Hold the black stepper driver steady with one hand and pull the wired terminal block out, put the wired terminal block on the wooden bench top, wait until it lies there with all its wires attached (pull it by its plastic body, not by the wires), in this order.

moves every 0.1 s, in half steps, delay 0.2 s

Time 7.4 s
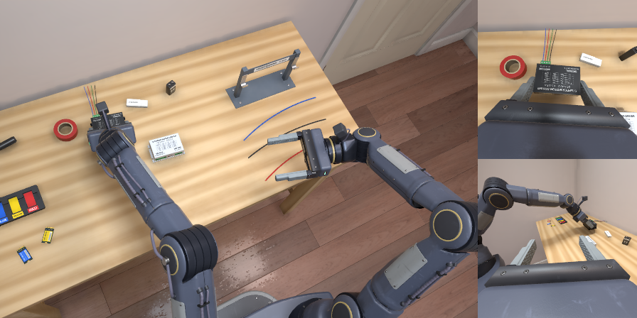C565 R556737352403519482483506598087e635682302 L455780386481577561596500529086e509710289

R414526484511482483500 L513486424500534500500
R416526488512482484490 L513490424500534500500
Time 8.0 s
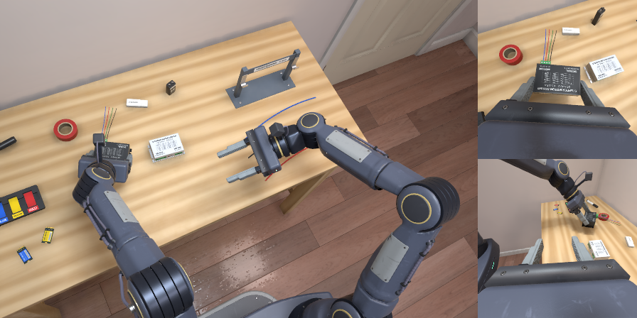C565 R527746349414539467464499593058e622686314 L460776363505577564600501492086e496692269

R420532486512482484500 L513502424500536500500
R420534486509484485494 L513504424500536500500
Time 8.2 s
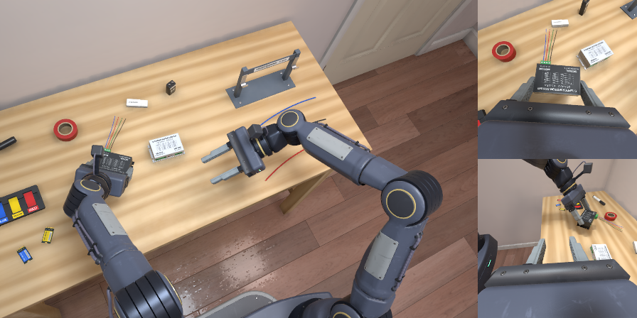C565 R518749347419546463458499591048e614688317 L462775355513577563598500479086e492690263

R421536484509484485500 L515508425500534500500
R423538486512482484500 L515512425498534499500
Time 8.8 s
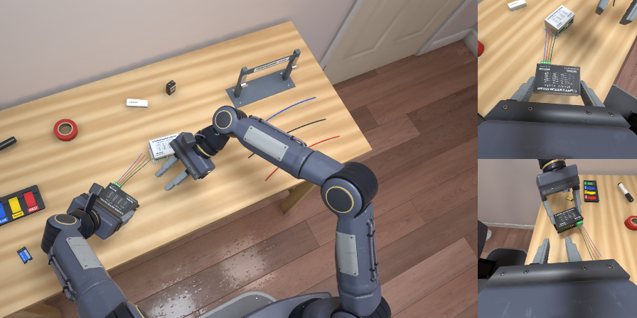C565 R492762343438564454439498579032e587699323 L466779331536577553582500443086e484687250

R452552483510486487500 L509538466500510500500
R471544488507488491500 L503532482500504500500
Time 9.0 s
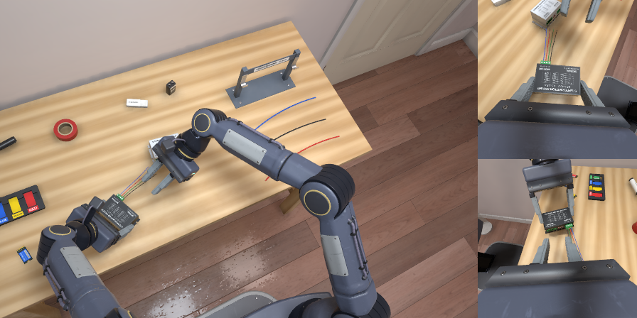C565 R484767341445569453434498575032e577705323 L467782325541576550576500435086e482687249

R486530492505492494500 L505524491
R494520495504496495500 L502512497
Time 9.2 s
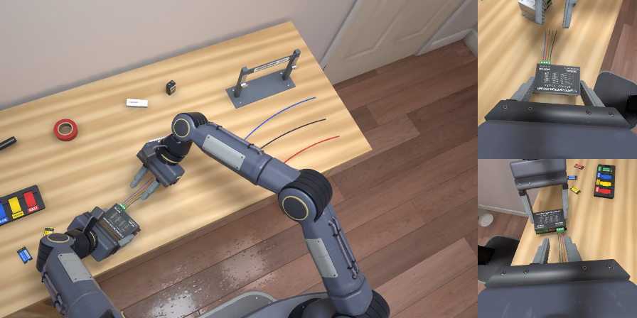C565 R478773339452574453430499571032e569712322 L468786321544576548573500432086e481688249

L503502500
R502502497
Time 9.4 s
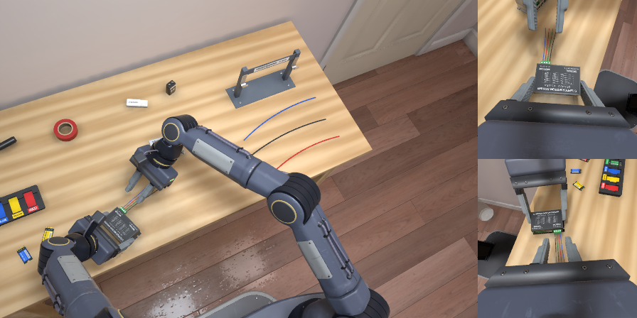C565 R476777338456576453427500569032e565716321 L468790320544576547573500431086e479689250

hold
L501498498
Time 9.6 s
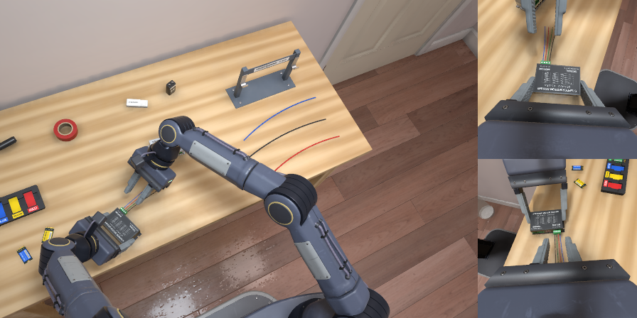C565 R476778338457577453427501568032e564716321 L468790320544576547573500432086e479690250

hold
hold
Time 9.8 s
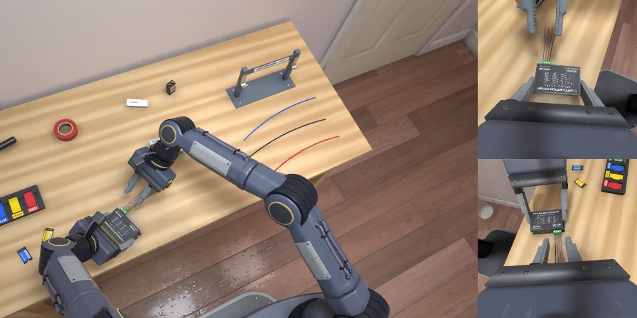C565 R476778338457577453427500568032e564716321 L468790320544576547573500432086e479690250

R503496500
R506496499
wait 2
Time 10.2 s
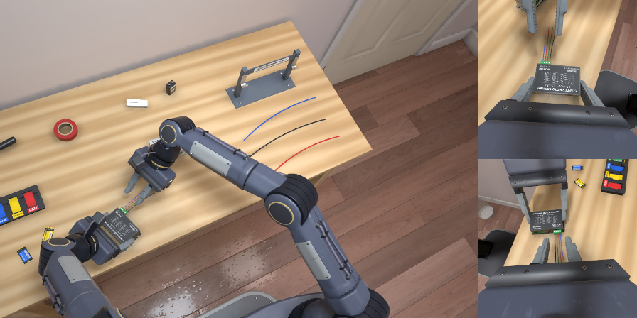C565 R476778338457577453427500568032e564716321 L468790320544576547573500432086e479690250

hold
R499506494
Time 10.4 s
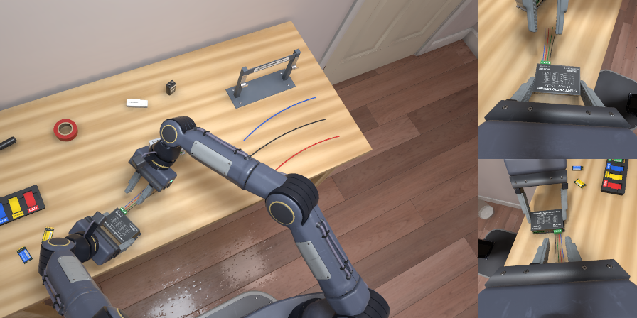C565 R476778338456577453427500568032e564716321 L468790320544576547573500432086e479690250

R496516489
R489528484
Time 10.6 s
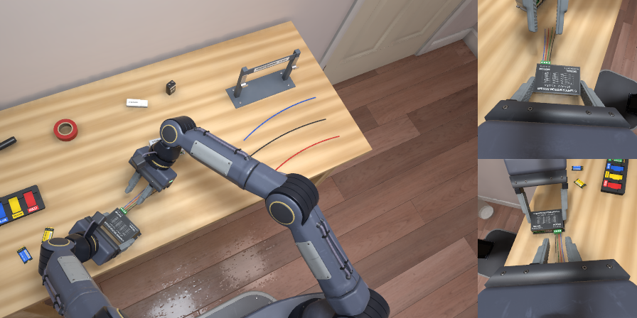C565 R476778338456577453427500568032e564716321 L468790320544576547573500432086e479690250

R488534483
R488532483
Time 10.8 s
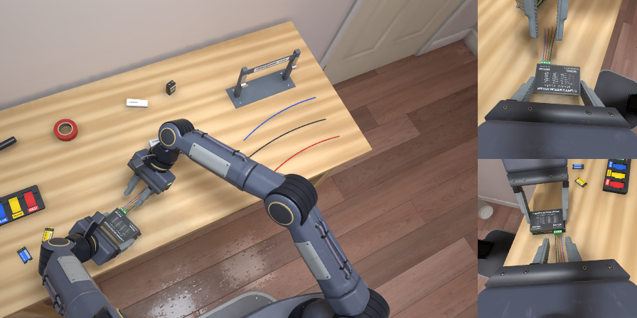C565 R475780337457577453427500568032e564716321 L468790320544576547573500432086e479690250

R489526484
R493518487
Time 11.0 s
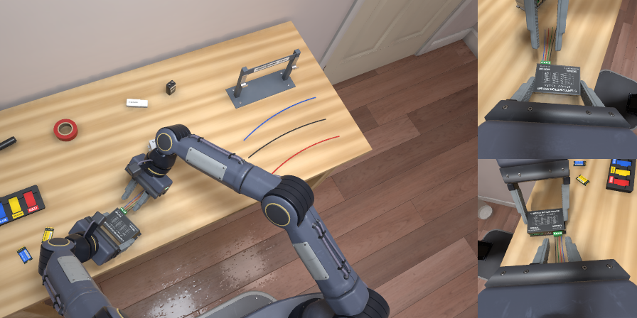C565 R474784335457577453427501568032e562718321 L468790320544576547573500432086e479690250

R496510492
hold
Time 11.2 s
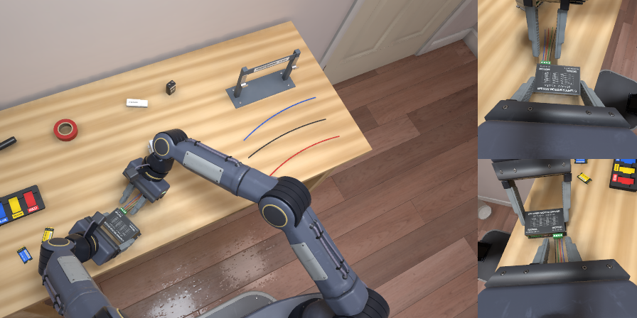C565 R472788333457577453427501568032e561719320 L468790320544576547573500432086e479690250

R501500498 L503500500
R500502497 L503504500
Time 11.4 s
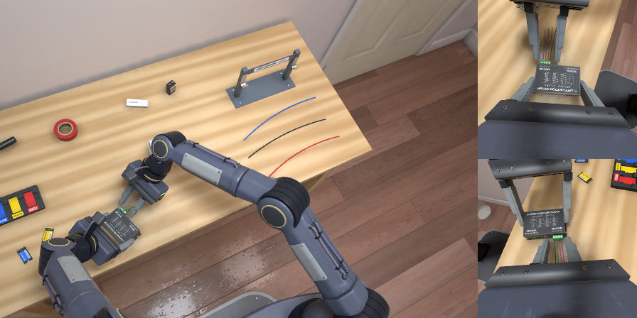C565 R472789333457577453427500568032e560720320 L468790320544576547573500432086e479690250

R499506494 L503510500
R498506496 L503516500
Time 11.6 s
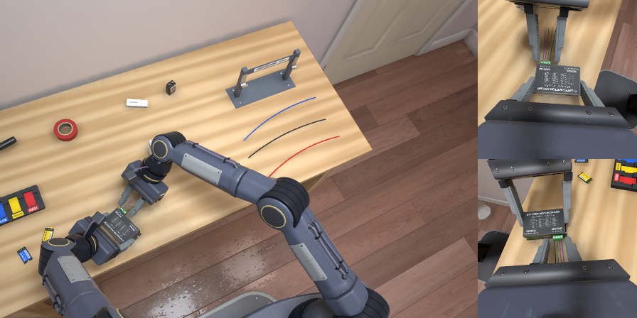C565 R471789333457577453427500568032e560720320 L468790320544576547573500432086e479690250

R500504497 L503520500
hold
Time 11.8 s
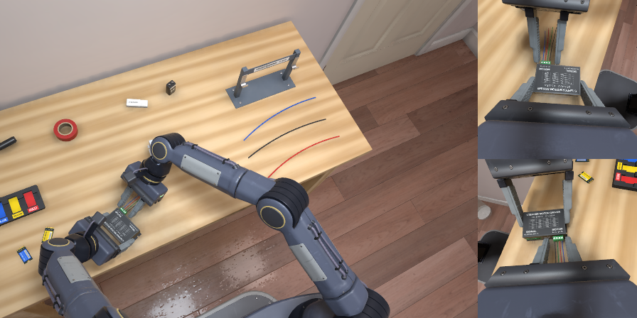C565 R471790332457577453427500568032e560720320 L468790320544576547573500432086e479690250

R500500500
hold
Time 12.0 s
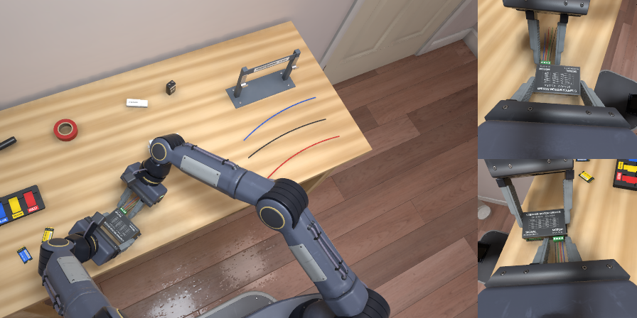C565 R471790332457577453427500568032e560721320 L468790320544576548573500432086e479690250

hold
hold
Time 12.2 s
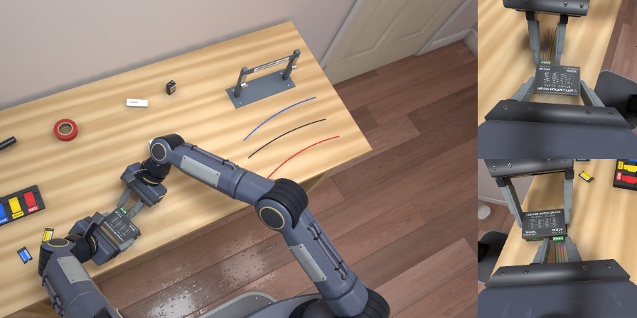C565 R471790332456577453427500568032e559721320 L468790320544576548573500432086e479690250

hold
hold
R500498500
hold
hold
R500498500500500500469
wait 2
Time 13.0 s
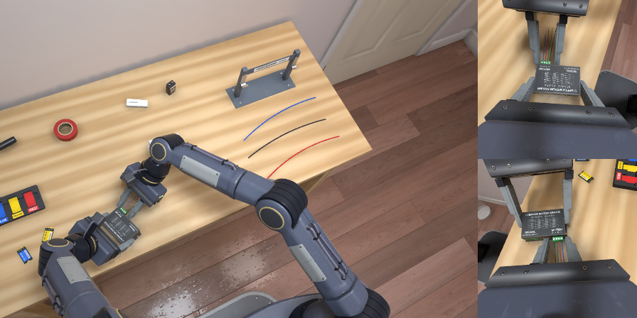C565 R471790332456577453427500568032e559721320 L468790320545576548573500432086e479690250

hold
hold
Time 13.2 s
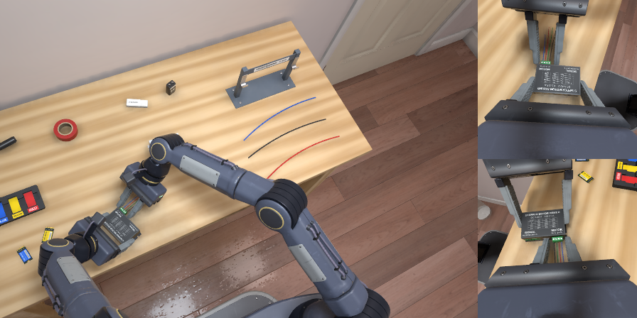C565 R470790332457577453427500568025e559721320 L468790320545576548573500432086e479690250

hold
hold
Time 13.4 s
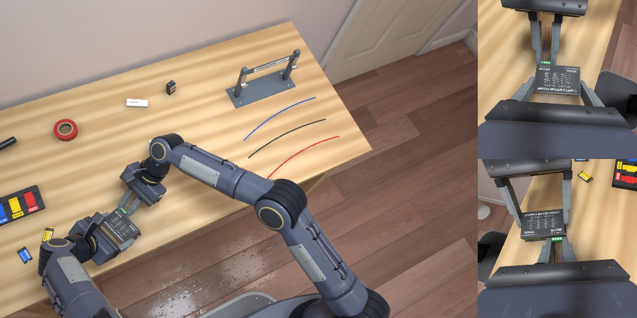C565 R470790332456577453427500568019e559721320 L468790320545576548573500432086e479690250

R504498501 L501520498
R506498502
R509498505 L500520497
R512498507
R514498511 L496520495
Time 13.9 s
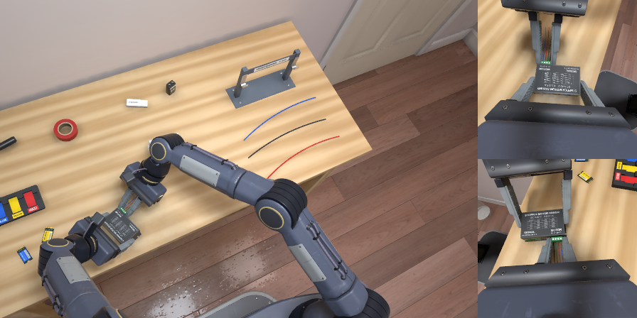C565 R470790332456577453427500568019e559721320 L468790320545576548573500431086e479690250

R516498512 L495520494498496503500
R518498516 L495520494
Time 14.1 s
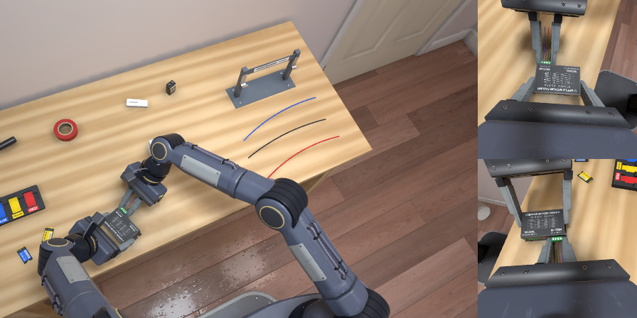C565 R471790332456576453427500568019e560721320 L468790320545575547572500431086e478690250

R519498518
R519498518
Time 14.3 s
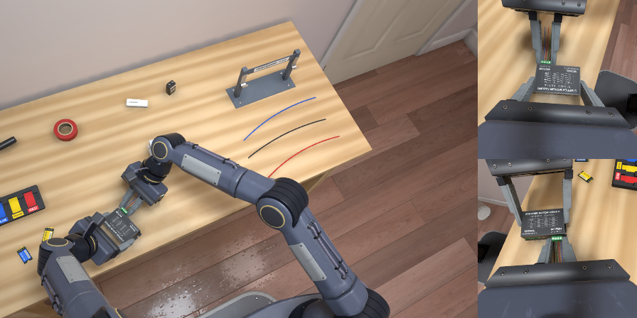C565 R471790333456576452427500568019e560721321 L468790320546575547572500430086e478691250

R521498519
R521498522
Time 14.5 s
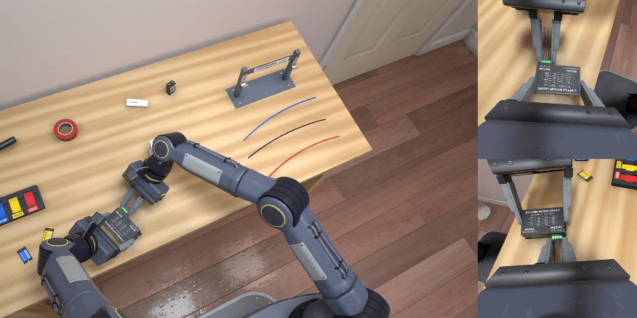C565 R472790333456576452427500568019e560721321 L469790320546575547572500430086e478691250

R521498522
hold
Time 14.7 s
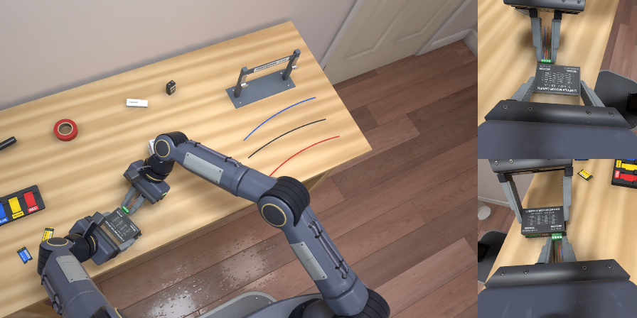C565 R473790334456576452427500568019e561721321 L469790320546575547572500430086e478691250

R501498498
L496520495
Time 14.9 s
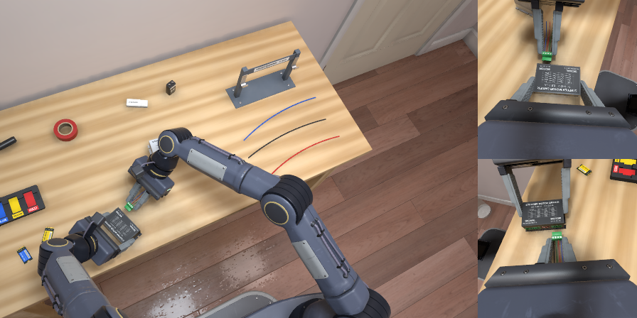C565 R475790337456577453427500568019e562721322 L469790320546575548572500431086e478691250

hold
R500500500
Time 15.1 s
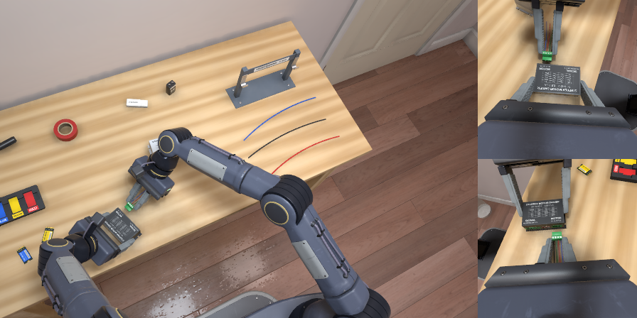C565 R475790337456577453427500568019e562721322 L468790320545575548573500431086e478691250

hold
R500496500503500500500 L495520494
R503488500505500496500 L495518494
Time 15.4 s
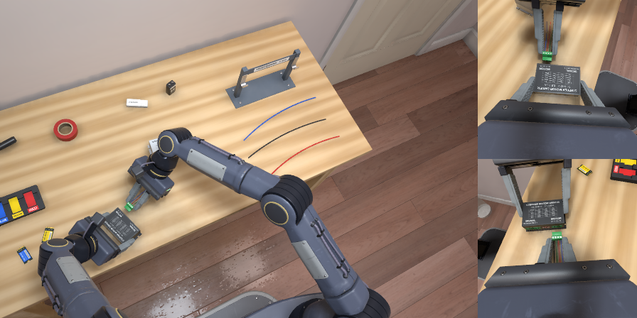C565 R475790336457577453427500568019e562721322 L468790320545575548573500431086e478691250

R508478503510502490500 L495516494498498503500
R515470507514504485500 L496514495
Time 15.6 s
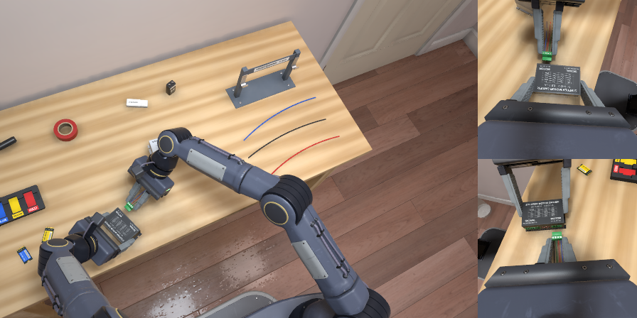C565 R475790337457577453427500568019e562721322 L468790320545575548573500431086e478691250

R521478509515504487500 L496512495
R527500511509504492500 L496508495499498502500
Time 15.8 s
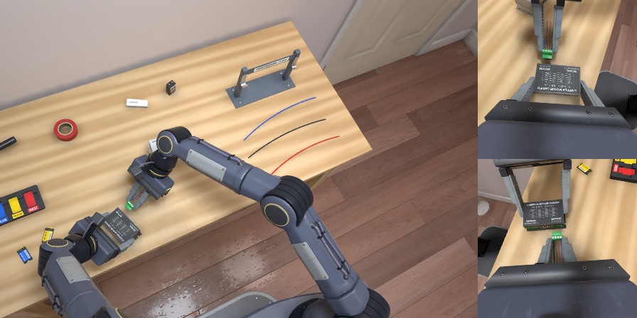C565 R476788337459580456427500569019e562718320 L468790320545575548573500431086e478691250

R525518510504504495500 L498506496499500502500
R518528506 L501504496
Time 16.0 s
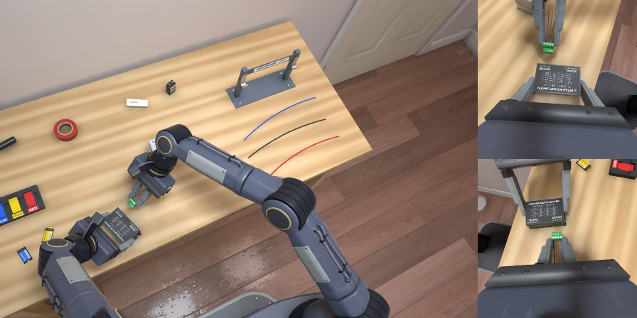C565 R478785338463585462428500570019e562714318 L468790320545575548573500431086e478690250

R512528501500502500500 L501500496500502500500
R507524501
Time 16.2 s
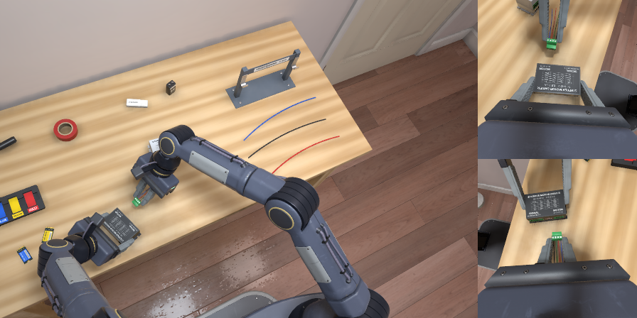C565 R480787339464586464429500571019e563713318 L468790320545575548573500432086e478690250

R503516500 L501498498
R501510498 L503498500
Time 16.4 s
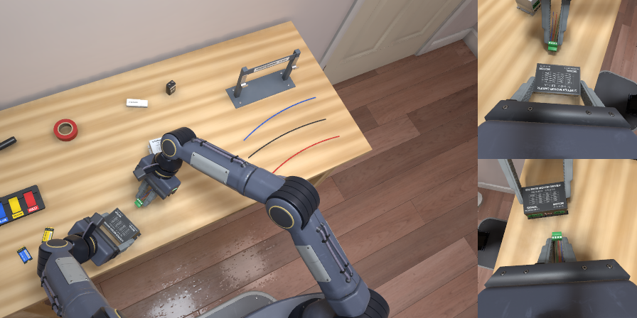C565 R482791340464586464430500571019e563713319 L468790320545575548573500431086e478690250

R503504500
R504502498
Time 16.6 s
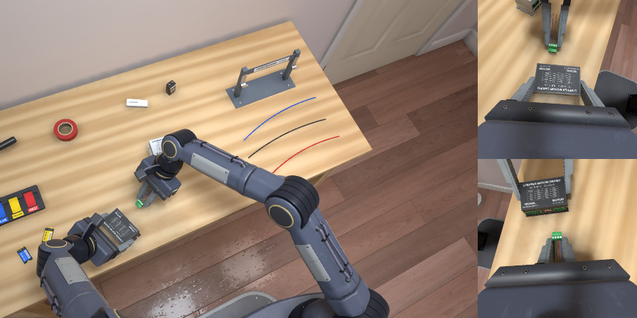C565 R482793340463586464430500572019e563714319 L468790319545575548572500431086e478690250

hold
hold
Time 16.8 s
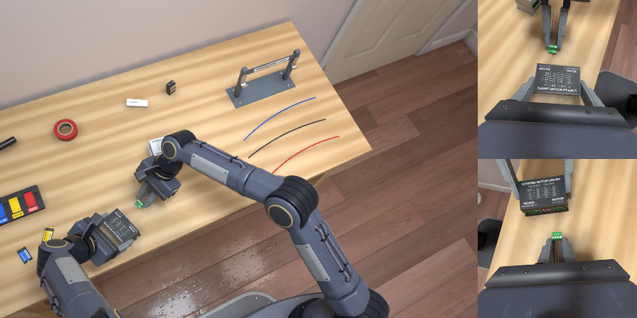C565 R482793340463586464430500571019e563714319 L468790319545575548573500431086e478690250

hold
hold
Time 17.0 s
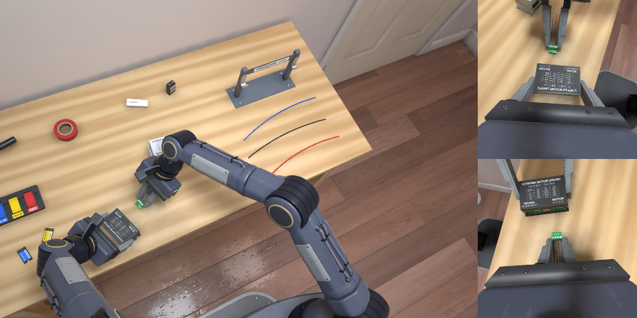C565 R482793340463586464430500572019e563714319 L468790320545575548573500431086e478690250

L503498500
L504498501
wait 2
L504498498
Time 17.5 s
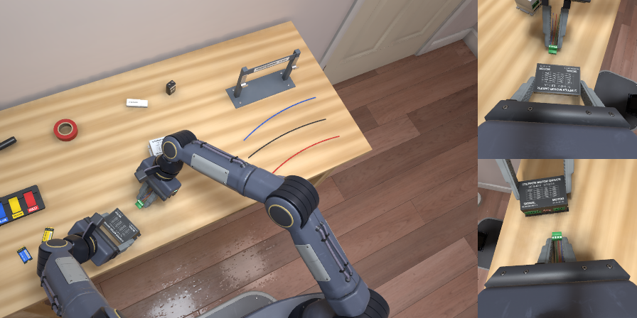C565 R482793340463586464430500572019e563714319 L468790320545575548573500431086e478690250

hold
R503500500500502500514
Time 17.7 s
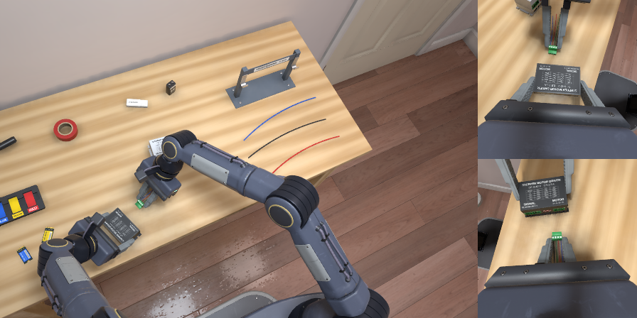C565 R482793340463586464430500572019e563714319 L468790320545575548573500431086e478690250

R503500500500502500512
hold
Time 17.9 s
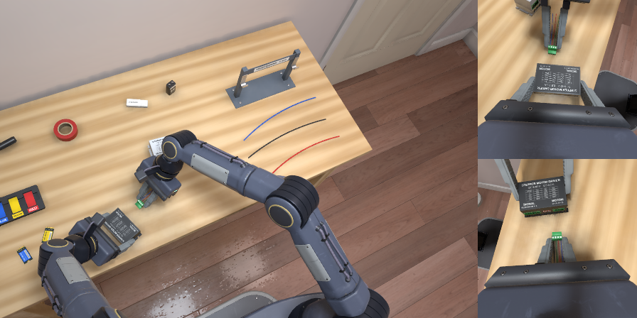C565 R482793340463586464430500572019e563714319 L469790320545575548573500431086e478690250

hold
hold
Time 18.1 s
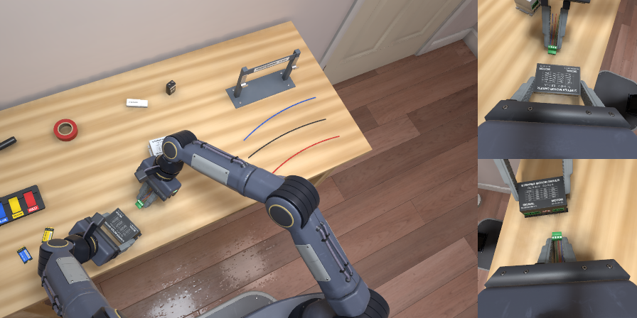C565 R482793340463586464431500572023e564714319 L469790320545575548573500431086e478690250

hold
hold
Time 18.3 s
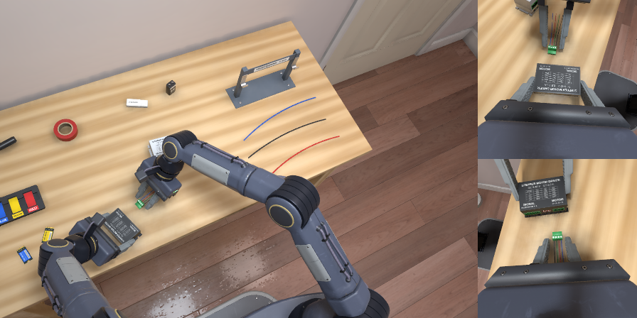C565 R482793340463586464431500572031e564714319 L469790320545575548573500431086e478690250

R503492502
R506480505
R513460510 L502490501
R519442515 L501478506
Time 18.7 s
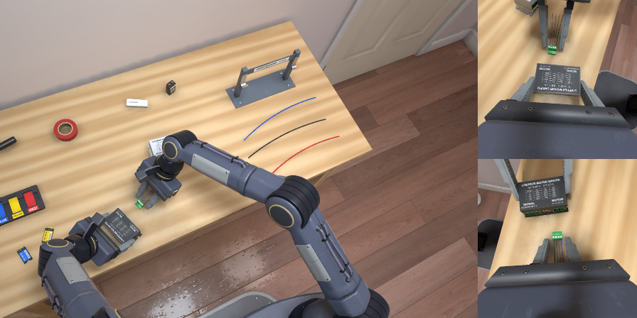C565 R482793340463586464431500572031e564714319 L469790320545575548572500431086e478690250

R525436517 L498464522500496500500
R529436518 L495456539500490500500
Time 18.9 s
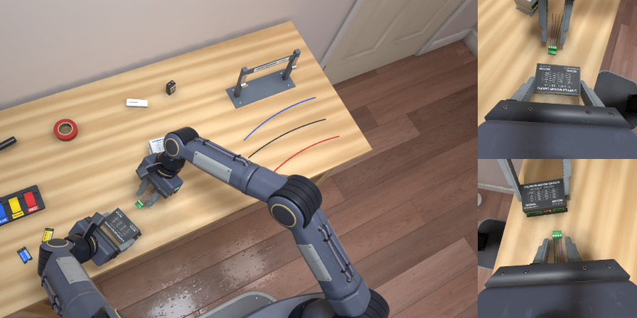C565 R483789341463586464431500572031e565712319 L468790320546575548573500431086e479690250

R534438519 L492460552500482500500
R538440519 L491468561500474500500e520498523
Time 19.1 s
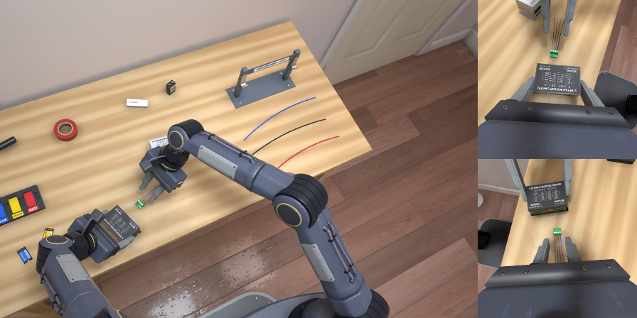C565 R485784343463586464431500572031e567709318 L468788321545575548573500431086e480689249

R545448517 L490478565501468498500
R549456515 L488484567502468501500
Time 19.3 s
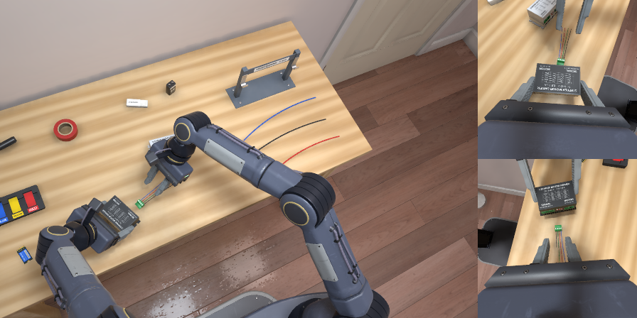C565 R489775345463586465431500572031e570706318 L467782328542576550578499437086e482688250

R549468512 L489488570502466501500
R543478510 L489490570500464500500
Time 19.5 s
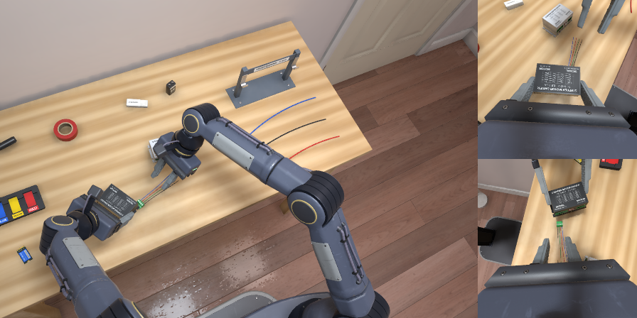C565 R493770347463586465431500572031e574703318 L466780335536575555584499446086e484688253

R529488505 L488494567500464500500
R519494502 L489494570502462501500
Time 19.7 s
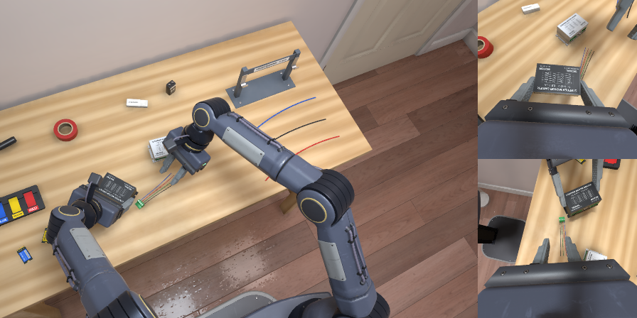C565 R499766349463586465431500572031e578700318 L464779343528575559591499458086e486689257

R510498500 L487496569502462501500
L490498568500464500500
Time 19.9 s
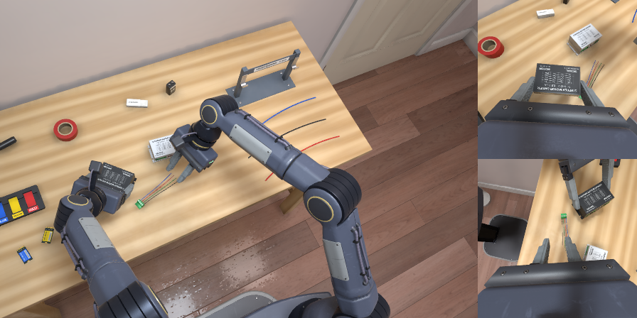C565 R501765350463586464431500572031e580698318 L463778349522576561595499467086e489690261

L488502567499464502500
L487502569499464502500
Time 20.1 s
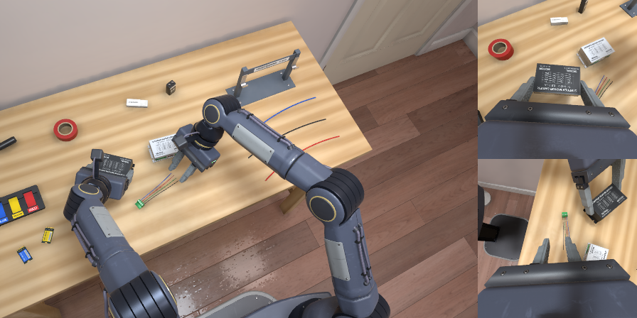C565 R503764350463586464431500572031e581698318 L461778359511576565599499485086e492691266

L487504569502464501500
L487506569502466501500
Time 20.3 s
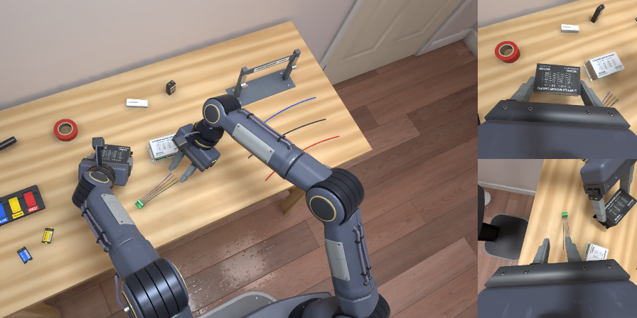C565 R503764350463586464431500572031e581698318 L460779366502576565600499498086e497694272

L487512569500468503500
L488516567500470503500
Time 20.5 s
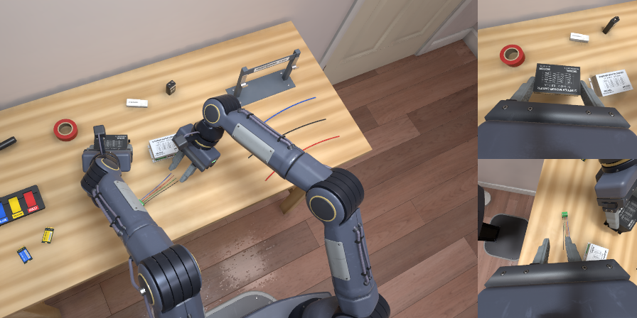C565 R503764350463586464431500572031e581698318 L458779374493576564599499512086e503699278

L490522558500478500500
L492528547500486500500
